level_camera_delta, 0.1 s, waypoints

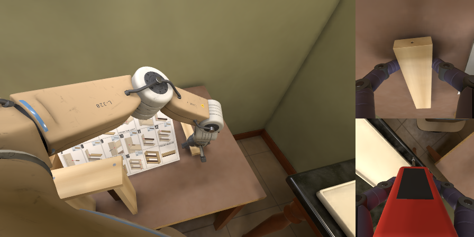R 385 255 58, 0 100 -1, -86 0 52, 34, tips 0 -27 145, 0 24 146. L 75 651 420, -5 94 34, -99 1 -17, 40, tips 0 30 146, 0 -27 146. Base. Camera 675, 0 74 67, 100 0 0

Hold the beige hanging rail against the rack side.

R499499501500500499486t500539481i500448462 L496443523499499501485t500492498i500512497 B500500500
